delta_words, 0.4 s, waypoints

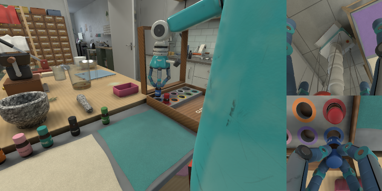R 69 188 543, -1 100 -1, -100 -1 9, 17, tips 0 -14 123, 14 0 124, 0 16 123, -16 0 123. L -378 -17 -250, -1 100 -1, -86 0 52, 126, tips 0 73 123, 73 0 123, 0 -73 123, -73 0 123. Base. Head -60 24. Camera 1152, 0 41 91, 100 0 0

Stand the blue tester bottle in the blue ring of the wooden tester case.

R right 1 down 4 near 1 tipaway 0 close 15t500510495i484500492m500485492r513500494 L right 0 B500500500
